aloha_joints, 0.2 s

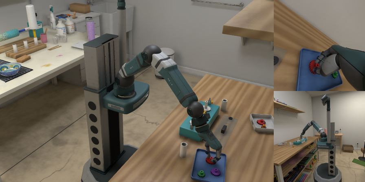R joints 25 40 83 19 0, 682 -269 28, 0 0 -100, 91 -42 0, 13, tips 15 33 124, 24 60 125, 7 61 125. Torso joints 486. Base. Camera 862 -1313 925, -42 77 -48, 88 48 0
[0.431, 0.706, 1.457, 0.333, 0.002, 0.13, 0.015, 0.033, 0.124, 0.024, 0.060, 0.125, 0.007, 0.061, 0.125, 0.486, 0.000, 0.000, 0.000]

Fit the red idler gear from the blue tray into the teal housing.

[0.430, 0.705, 1.458, 0.332, 0.003, 0.06, 0.015, 0.037, 0.124, 0.024, 0.055, 0.125, 0.007, 0.057, 0.125, 0.486, 0.000, 0.000, 0.000]
